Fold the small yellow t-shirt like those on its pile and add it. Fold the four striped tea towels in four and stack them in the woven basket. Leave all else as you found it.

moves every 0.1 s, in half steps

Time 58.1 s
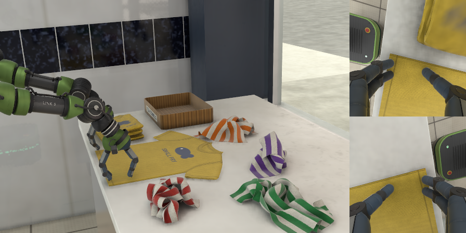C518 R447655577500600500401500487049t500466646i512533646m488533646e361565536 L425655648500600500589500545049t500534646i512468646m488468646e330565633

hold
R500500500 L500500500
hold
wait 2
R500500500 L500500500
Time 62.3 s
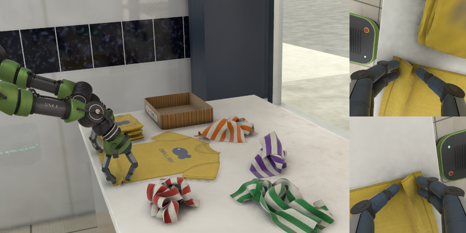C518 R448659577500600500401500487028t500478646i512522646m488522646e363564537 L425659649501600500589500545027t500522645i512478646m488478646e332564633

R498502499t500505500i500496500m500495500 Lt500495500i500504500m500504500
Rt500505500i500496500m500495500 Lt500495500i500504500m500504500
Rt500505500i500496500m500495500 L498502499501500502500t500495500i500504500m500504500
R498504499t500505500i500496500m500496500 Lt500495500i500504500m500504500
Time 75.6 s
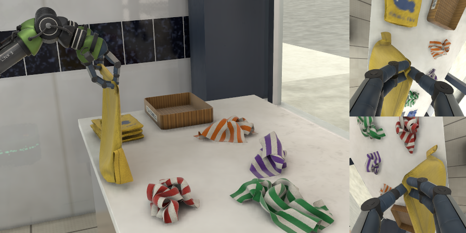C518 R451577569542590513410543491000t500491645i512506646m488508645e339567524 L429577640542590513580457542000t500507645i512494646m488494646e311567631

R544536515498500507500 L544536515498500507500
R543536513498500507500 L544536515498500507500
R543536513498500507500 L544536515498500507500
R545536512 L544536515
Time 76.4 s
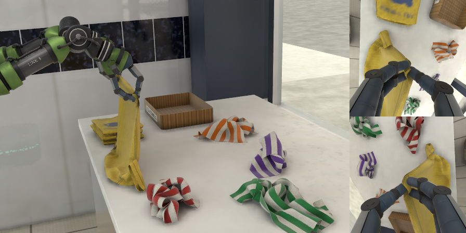C518 R465589573535593511407536489000t500491645i512506646m488508645e353566531 L444589644535593511582463543000t500507645i512494646m488494646e325566631

R544536515500500506500 L544536515498500507500
R544538515500500506500 L544536515
R546536514498500507500 L544536515497500505500
R546536514 L546536514497500505500
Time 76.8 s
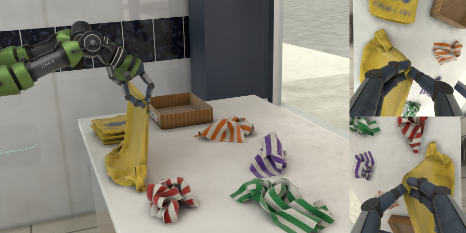C518 R473595575532594510406533489000t500491645i512506646m488508645e360565534 L451595647532594510584467544000t500507645i512494646m488494646e333564632

R545536512497500505500 L546536514498500507500
R543536513497500505500 L544538515
R546536514497500505500 L544536515500500506500
R544538515498500507500 L544536515499500504500
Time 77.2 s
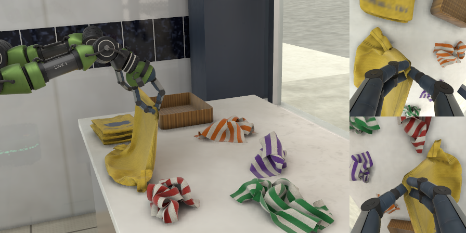C518 R480601577529595509405529489000t500491645i512506646m488508646e368563537 L458601649529595509585470544000t500507645i512494646m488494646e341562633

R544536515 L544536515497500505500
R544536515499500504500 L544536515497500505500
R541534513499500504500 L541534513497500505500
R529524508499500504500 L530524510
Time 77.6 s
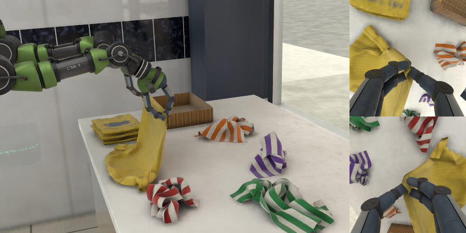C518 R487608580526596508404526489000t500491645i512507646m488508646e376560540 L465607651526596508586473544000t500507645i512494646m488494646e349558634

hold
R504504501 L504504501
R498500501 L500498500500500500500
L498498499
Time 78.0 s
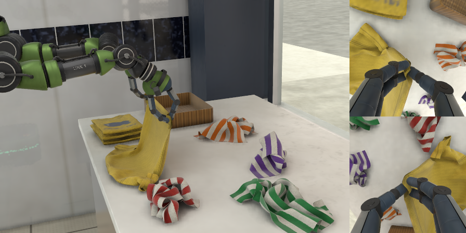C518 R489610580524597508404525489000t500491645i512507646m488508646e378559541 L468609652525597508586474544000t500507645i512494646m488494646e352557634

hold
hold
hold
R500498500 L500498500
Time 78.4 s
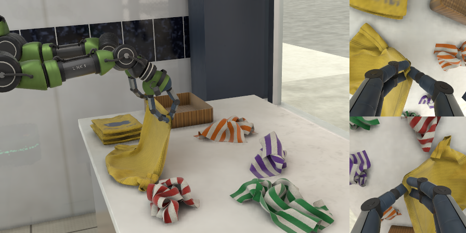C518 R489609580524597508404525489000t500491645i512507646m488508646e379559541 L468609652525597508586475544000t500507645i512494646m488494646e352557634

R502498499 L500498500
hold
hold
hold
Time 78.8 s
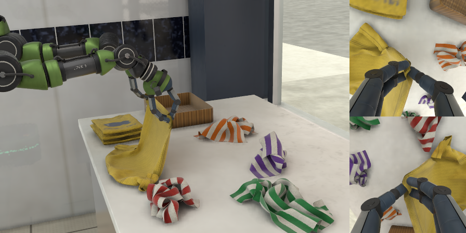C518 R490609580524597508404525489000t500491645i512507646m488508646e379559541 L468609652525597508586475544000t500507645i512494646m488494646e352557634

R480476495501500498500 L480476495501500498500
R462454490501500496500 L464454489
R446434486502500493500 L448434484503500495500
R439424482 L439424482502500493500
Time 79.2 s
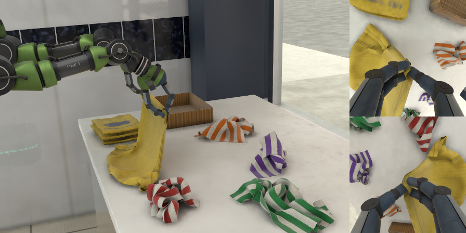C518 R485603579527596508404527489000t500491645i512507646m488508646e374561539 L463603650526596508586473544000t500507645i512494646m488494646e348559633

R439422482502500493500 L437422483502500493500
R441422481500500494500 L439422484500498494500
R441424483500500494500 L443424483501498496500
R443424483500500494500 L443426483503500495500
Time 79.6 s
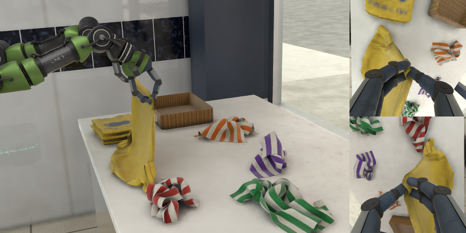C518 R476591577530595509406531489000t500491645i512506646m488508646e366563536 L454591648530595509584469544000t500507645i512494646m488494646e339562632

R441424481502500493500 L441426483503500495500
R441424481502500493500 L441424483502500493500
R441422481504500491500 L441420483502500491500
R443420483504500491500 L443420483503500489500
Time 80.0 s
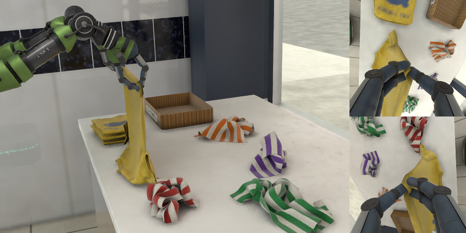C518 R467579574534593510407535489000t500491645i512506646m488508646e359565533 L445579645534594510583465544000t500507645i512494646m488494646e332564631

R446420484503500489500 L446418484503500489500
R448418486503500489500 L448420484505500488500
R448418486503500489500 L449418483505500488500
R448420484504500486500 L448420484505500488500
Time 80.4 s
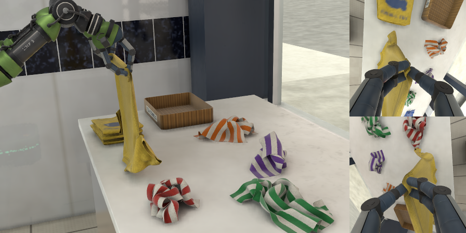C518 R459567572540591512409541490000t500491645i512506646m488508645e354566531 L438567643540591513580459543000t500507645i512494646m488494646e326565631

R443428483505500488500 L443426483503500489500
R436438481503500489500 L436438481503500489500
R427460477502500491500 L425460478502500491500
R416480476502500493500 L416480476502500493500
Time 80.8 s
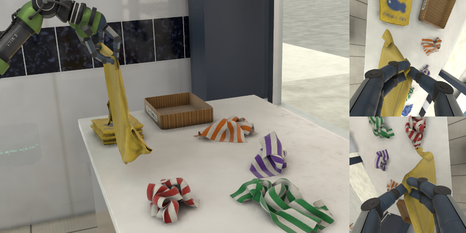C518 R450558569546588514412547491000t500491645i512506646m488508645e347567528 L428558640545588514578453542000t500507645i512494646m488494646e320566630

R409496472 L409496474501500496500
R407504472501500496500 L407504472501500496500
R409514472 L409514472
R413524473500500500500 L413524473500500500500
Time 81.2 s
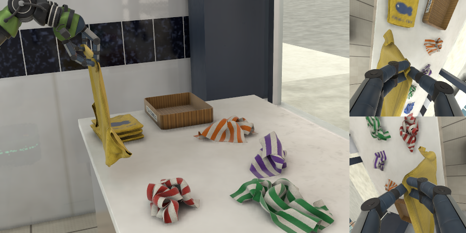C518 R436559564547587514413549491000t500491645i512506646m488508645e333566520 L414559635547587515577451542000t500507645i512494646m488494646e306567632

R418536475499500504500 L418538475499500504500
R425548476498500509500 L425548478498500507500
R434562479497500511500 L434560481497500511500
R445568482496500514500 L446566484496500514500
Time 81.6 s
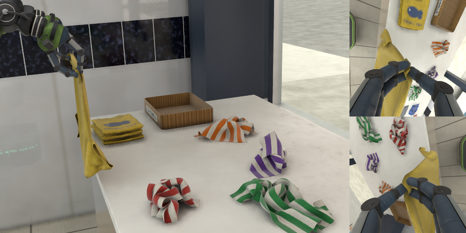C518 R425566561544589513411545491000t500491645i512506646m488508645e320563512 L403566632544589514578455542000t500507645i512494646m488494646e292565636

R464552489 L464554489
R479532493
hold
hold
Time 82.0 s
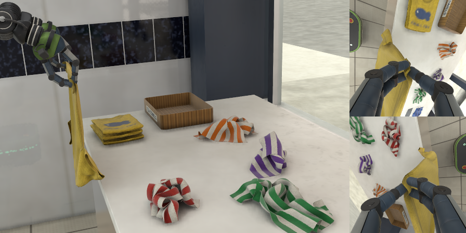C518 R421572560541591512410542490000t500491645i512506646m488508645e315561508 L400572631541590513580458543000t500507645i512494646m488494646e287564638

R500500500
hold
hold
hold
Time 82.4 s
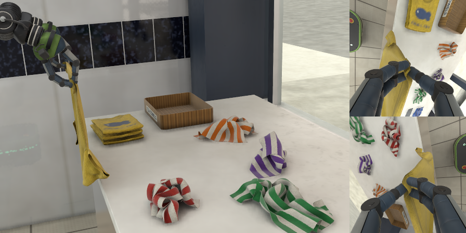C518 R421572560540591512410542490000t500491645i512506646m488508645e315561508 L400572631540591513580458543000t500507645i512494646m488494646e287564638

hold
hold
hold
hold
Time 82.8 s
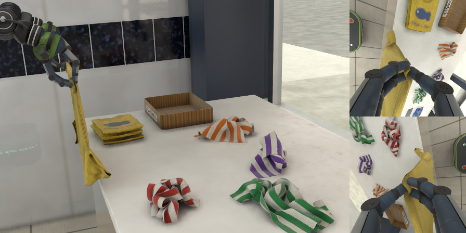C518 R421572560541591512410542490000t500491645i512506646m488508645e315561508 L400572631540591513580458543000t500507645i512494646m488494646e287564638

hold
hold
hold
hold
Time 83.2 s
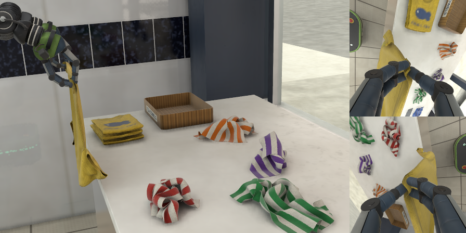C518 R421572560541591512410542490000t500491645i512506646m488508645e315561508 L400572631540591513580458543000t500507645i512494646m488494646e287564638

R506518500499500502500 L504518501499500502500
R513536503499500504500 L511538503498500507500
R520552505498500509500 L517554508498500509500
R527556507498500509500 L523558508498500509500
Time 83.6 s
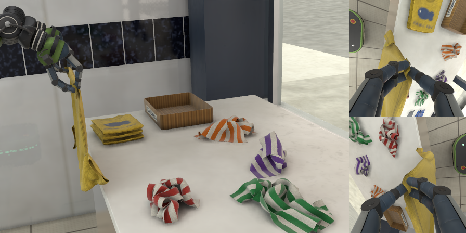C518 R423577560538592512409539490000t500491645i512506646m488508645e316561509 L401577632537592512581461543000t500507645i512494646m488494646e288564637

R536546511498500509500 L534546511498500507500
R547534514 L546532514497500505500
R557522517499500504500 L555520518
R559516519 L559516519499500504500
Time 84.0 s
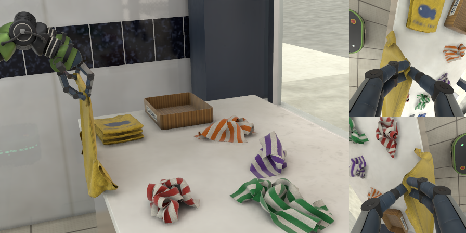C518 R431583563535593511407536490000t500491645i512506646m488508645e322564514 L408583634535593511583464544000t500507645i512494646m488494646e293565634

R561514518499500502500 L562514520
R561512518499500502500 L562514520499500504500
R561514518499500502500 L560514520
R559516519499500502500 L560516520499500502500
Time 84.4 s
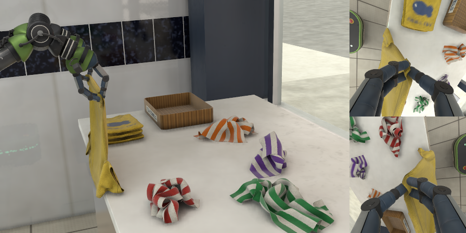C518 R441585565533594510407534490000t500491645i512506646m488508645e331566520 L418586637532594510583467544000t500507645i512494646m488494646e303567632

R557518519499500502500 L557518519
R557520517499500502500 L557520519
R557522517499500502500 L557522517499500502500
R559522517 L557522517
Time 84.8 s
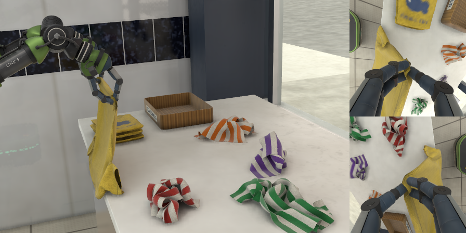C518 R450589568531594510406532489000t500491645i512506646m488508645e340567525 L428589640531595510584468544000t500507645i512494646m488494646e312567631

R559522519501500502500 L557522517
R559522519501500502500 L557524519
R557522517 L557522519501500502500
R555524518499500502500 L557524519
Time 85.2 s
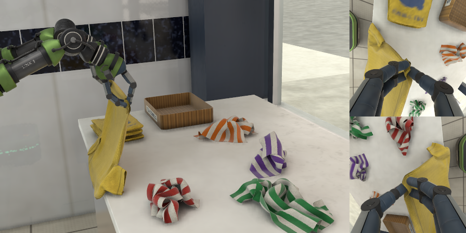C518 R459593571530595510406531489000t500491645i512506646m488508646e348567529 L437593643530595509584469544000t500507645i512494646m488494646e320566631

R555524518 L557524517499500502500
R557524517 L557524517
R557526517499500502500 L555526518499500502500
R555528518 L555528518
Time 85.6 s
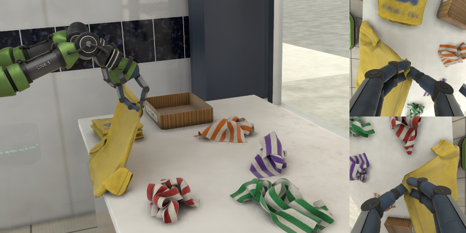C518 R468597574529595509405530489000t500491645i512506646m488508646e357566532 L446597645529595509585471544000t500507645i512494646m488494646e329565631

R555528518499500502500 L553530518499500502500
R554530516 L555530518499500502500
R554530516499500502500 L553530518
R554530516 L553530518499500502500
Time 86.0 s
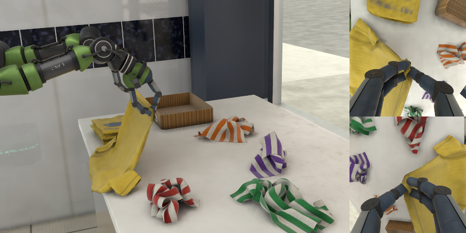C518 R477602577527596508405528489000t500491645i512507646m488508646e365564536 L455602648527596508585472544000t500507645i512494646m488494646e338563632

R555530518501500502500 L552530516
R553530518501500502500 L554528516499500502500
R553530518499500504500 L555530518
R550528515 L551528517501500502500
